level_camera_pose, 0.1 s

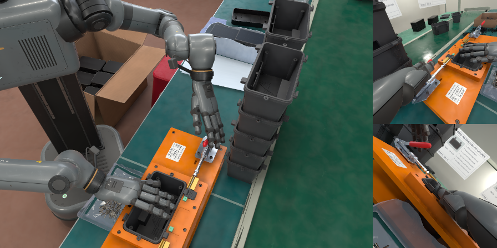R -112 788 321, 32 93 -19, 92 -35 -17, 28, tips 59 103 74, 33 139 101, 6 155 99, -22 144 97. L 21 701 539, -40 91 -12, -58 -15 80, 30, tips 58 -103 74, 34 -146 91, 6 -153 101, -22 -145 97. Camera 840, 1 79 61, 100 -2 0
R472697330532593481592465483028t500500500i500500500m500500500r500500500 L505675385460591488442485580030t500500500i500500500m500500500r500500500

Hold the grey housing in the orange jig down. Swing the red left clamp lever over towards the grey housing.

R471699330529594481593468483013t503499500i500503496m500487513 L505678384460591488442485580028i500503505
